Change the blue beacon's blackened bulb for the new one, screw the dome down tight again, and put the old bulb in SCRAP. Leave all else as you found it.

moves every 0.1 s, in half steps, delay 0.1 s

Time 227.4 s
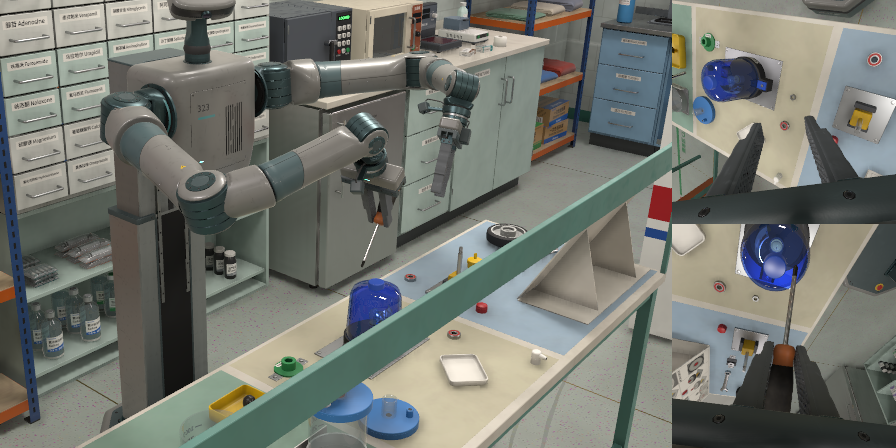C521 R526678703516588545412493546026e441645643 L564678752480588458525546585051e558627863

R402506376477502512500
R402506376477504512500
R400506377477504512500
R400504377477504510500
R416502395481502510500
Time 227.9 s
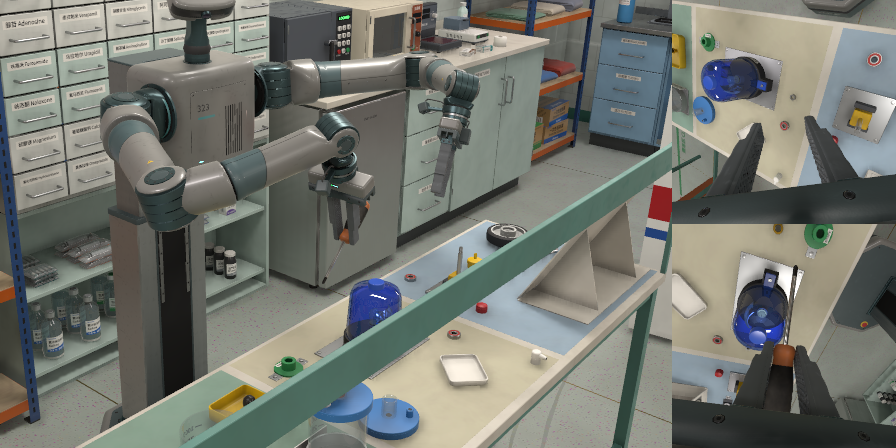C521 R507679679510595531413493549026e424640634 L564678752480588458525546585051e558627863

R444500433
hold
R489498491
R498498498498500500500
hold
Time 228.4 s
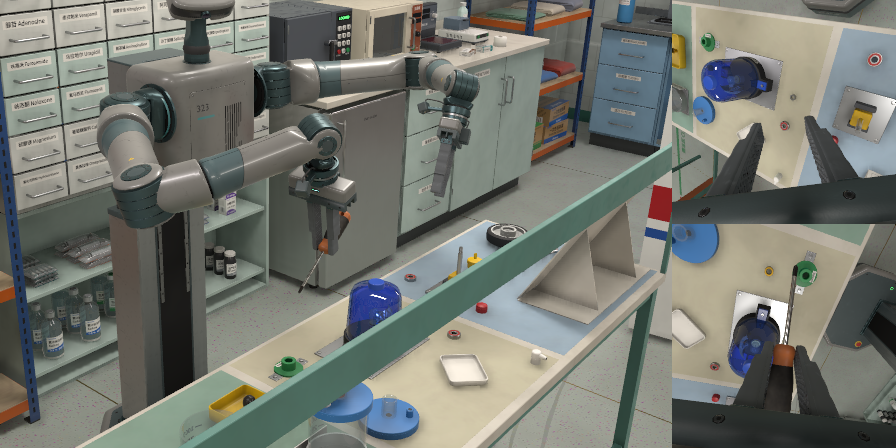C521 R498679668507597525414493550026e415638630 L564678752480588458525546585051e558627863

hold
R496498500
hold
L496496498
hold
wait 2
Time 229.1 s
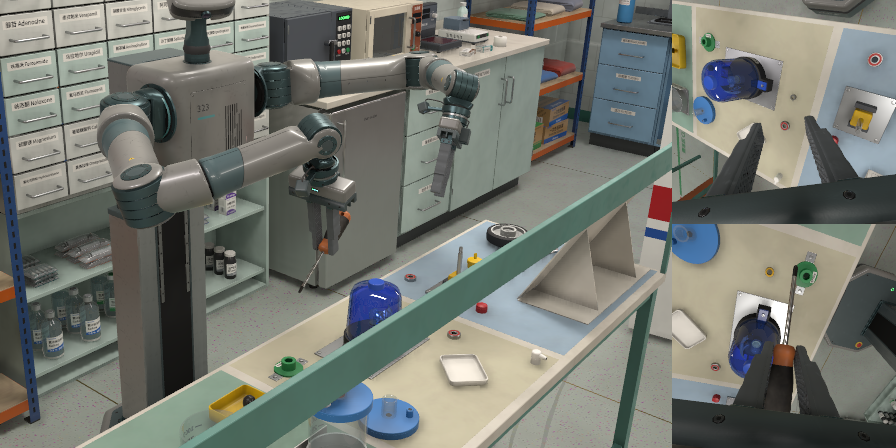C521 R498679668507597524414493550026e415638630 L564678751480588458525546585051e558627863

hold
R468498463494502503500
R441498425486502505500
R416496391481504508500
R405494380479502510500e420470479
R402492376477504510500e416458482 Le502496496
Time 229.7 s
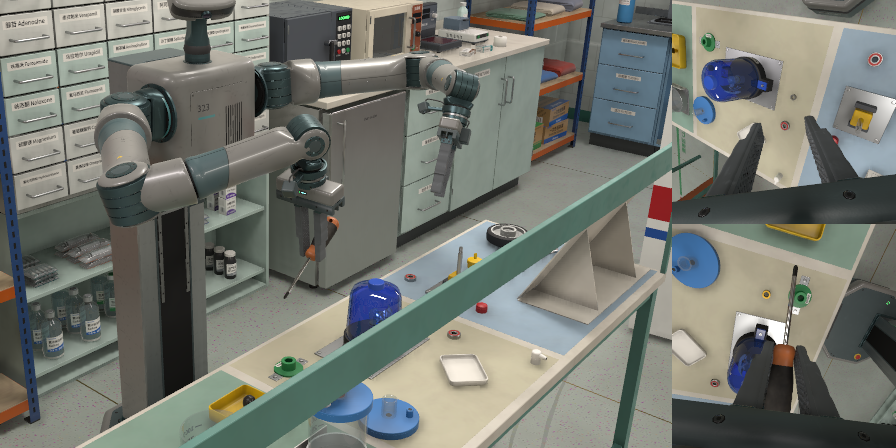C521 R490679657505598518415495552026e408636628 L564678751480588458525546585051e558627863

R404492376477504510500e418458485
R404498378477504510500
R404504378477504510500
R407516380477502510500
R409532384477502508500
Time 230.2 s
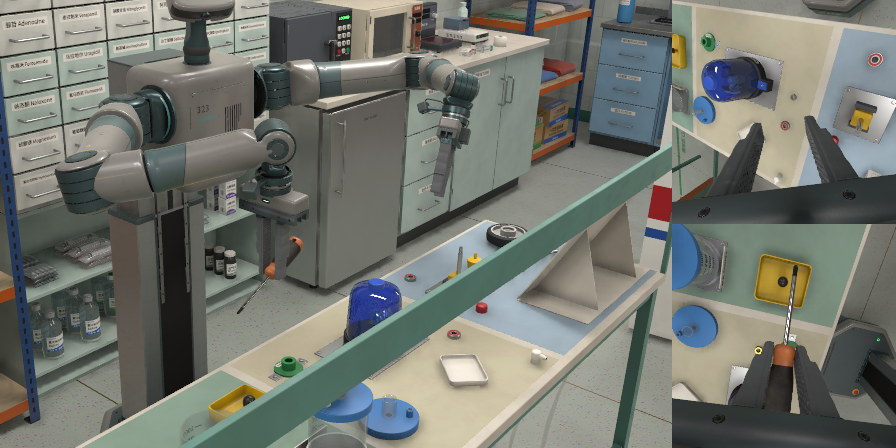C521 R472679634498600503416497555026e391630625 L564678751480588458525546585051e558627863

R416552391479502508500
R420570399481504508500
R425586406483504508500
R430596412482502506500
R432602414482502506500
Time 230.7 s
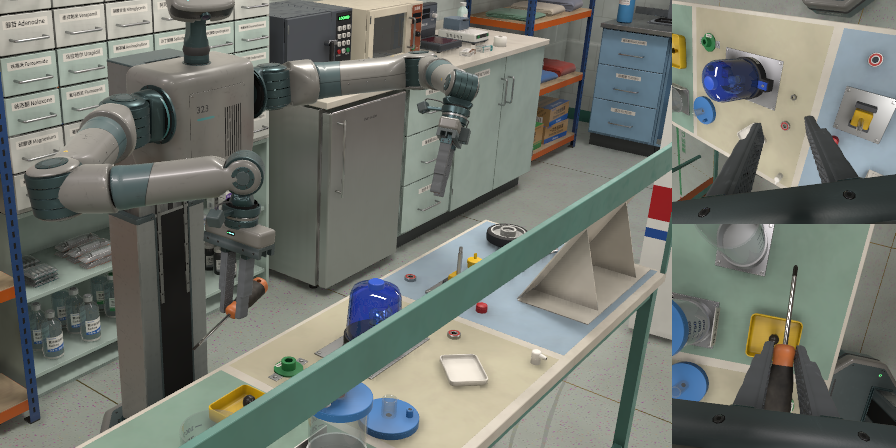C521 R456691613492599490418499557026e377634625 L564678751480588458525546585051e558627863

R434604416482502506500e456532506
R434606418482502506500e460528506 Le503500494
R437608422482502506500e465536507
R439614425484502503500
R443616431486502503500
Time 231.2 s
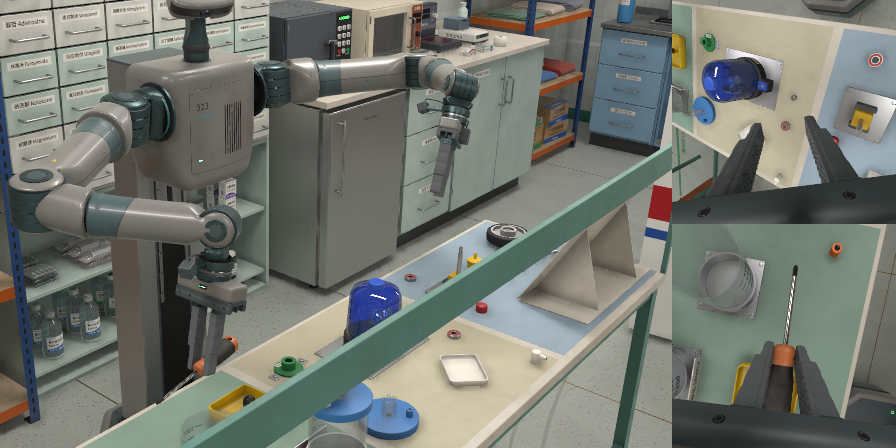C521 R443713597488597480418502558026e368640626 L564678751480588458525546585051e558627863

R448618437486502503500
R455618444488502503500
R462608455490500503500
R473592466492500503500
R482568480494500501500
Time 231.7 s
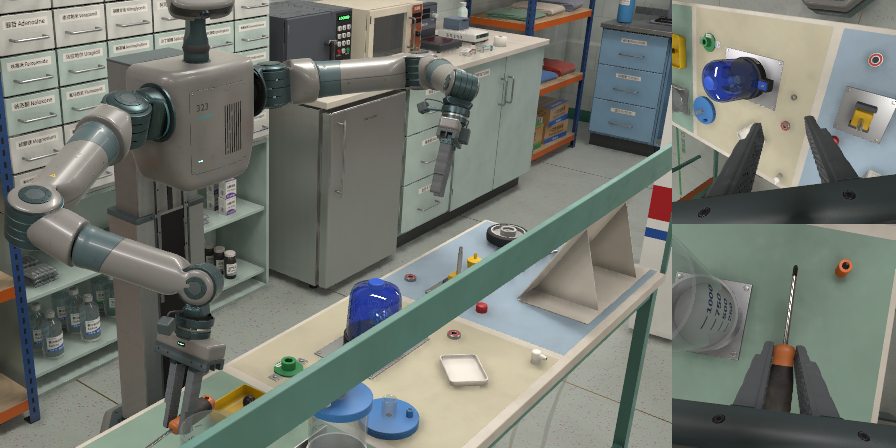C521 R433736585485595473419504559026e364649628 L564678751480588458525546585051e558627863

R491546491
R494524497
hold
R498502502
hold
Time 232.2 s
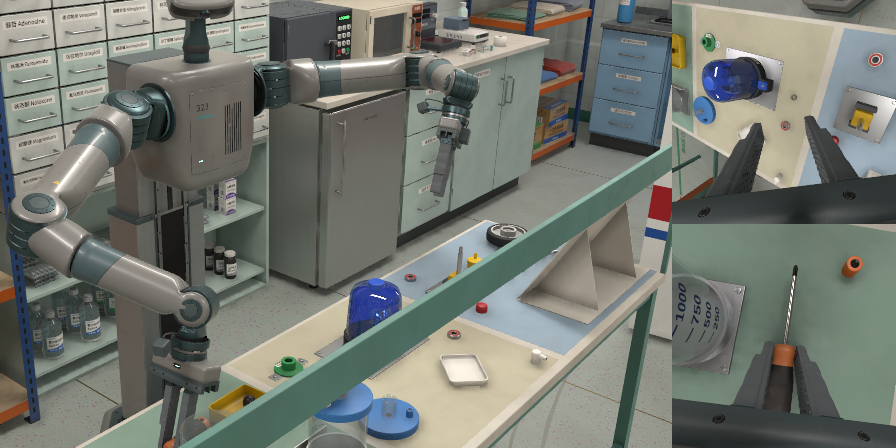C521 R432744583485594471419505559026e365653628 L564678751480588458525546585051e558627863

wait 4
R500496502 L500498504
R502496504 L500500504
hold
hold
hold
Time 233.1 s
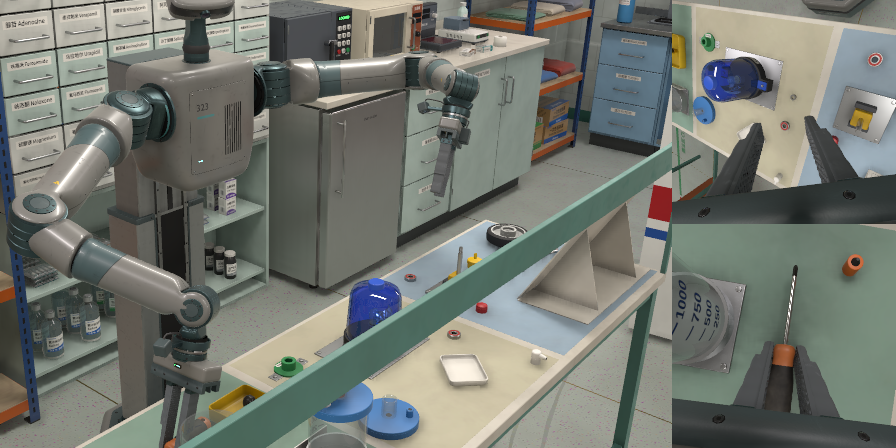C521 R432744583485594471419505559026e365653628 L564678751480588458525546585051e558627863

hold
R498502500
R500506500
R500514500
R502520500
R502522500500498500500
R502518500
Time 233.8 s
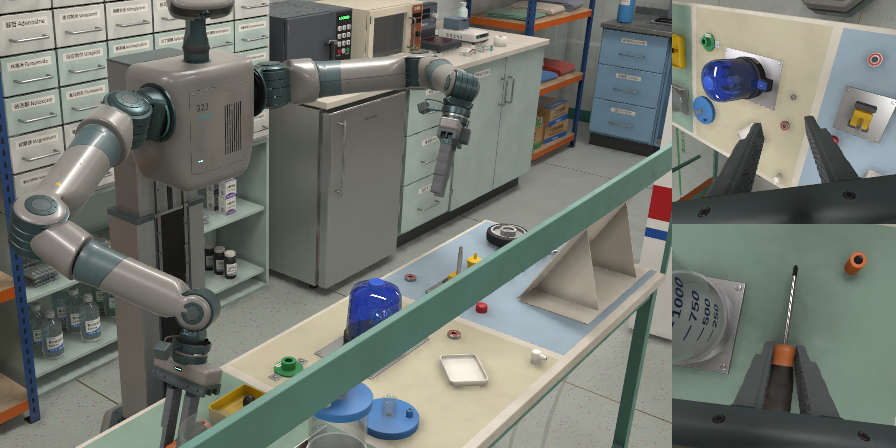C521 R432746583485594471419505559026e366654628 L564678752480588458525546585051e558627863

hold
hold
hold
R500500502498500500526
hold
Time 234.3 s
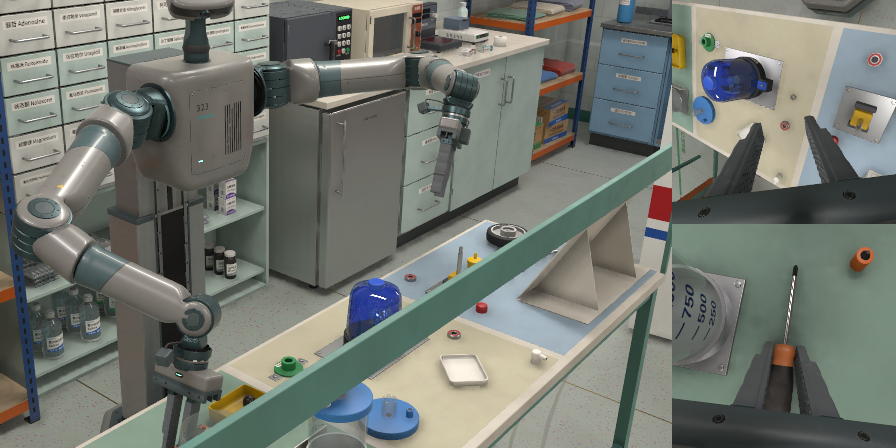C521 R433748583485594471419505558026e367655629 L564678752480588458525546585051e558627863

hold
R498498500
L498498502
R498492502
R501484506
R503464510
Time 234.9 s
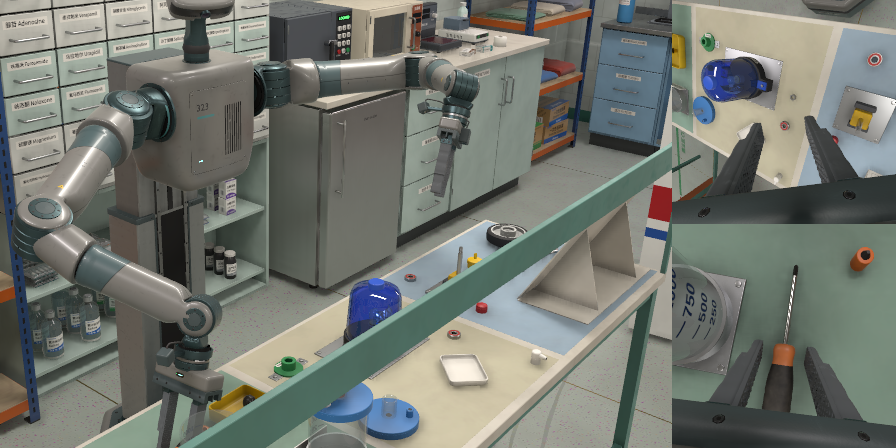C521 R433748583485594470419505558052e367655629 L564678752480588458525546585051e558627863

R505444514e494474497
R508418517e491464495
R508394521
R508372523
R508358523
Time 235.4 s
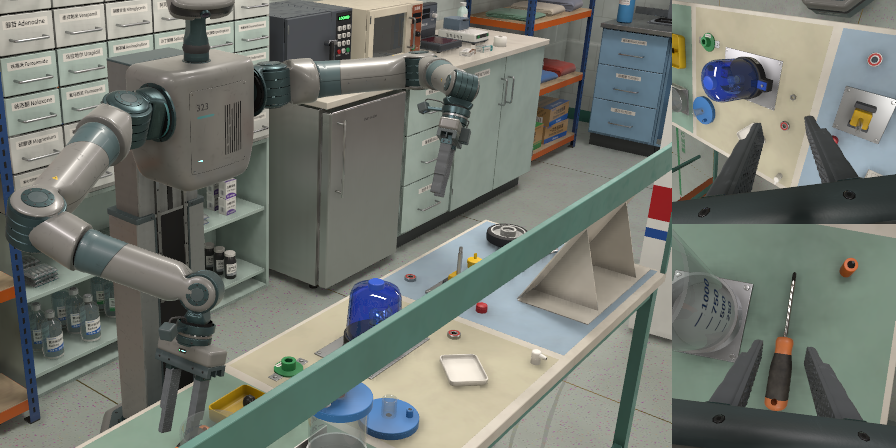C521 R434735586485594470419506558052e365650628 L564678752480588458525546585051e558627863

R508360521
R506372520
R503400514
R503428512
R501458506
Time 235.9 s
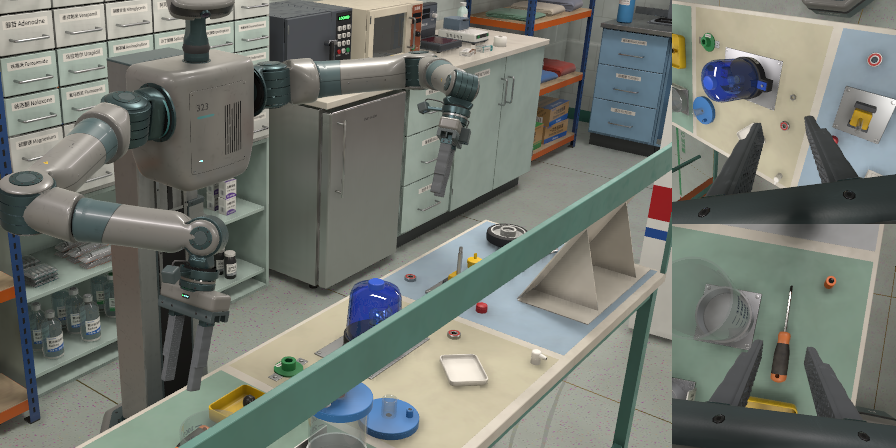C521 R436710589485594470419506558052e362642627 L564678752480588458525546585051e558627863

R500478504
hold
hold
hold
hold
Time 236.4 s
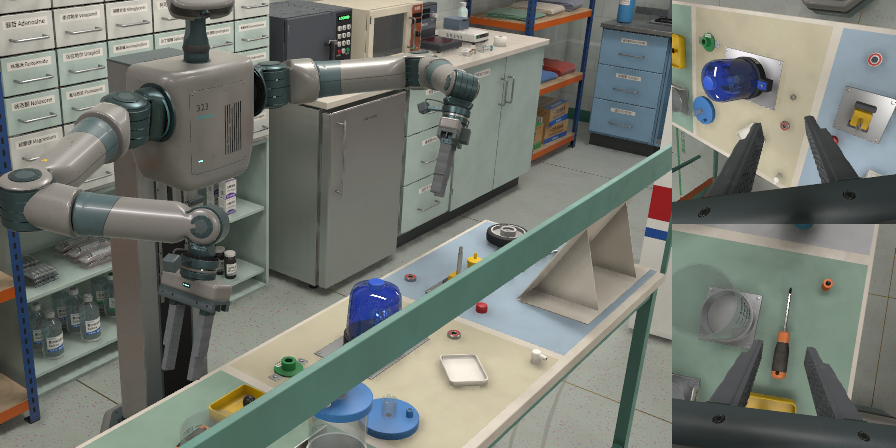C521 R436707590485594470419505558052e363640627 L564678752480588458525546585051e558627863

hold
hold
hold
hold
hold
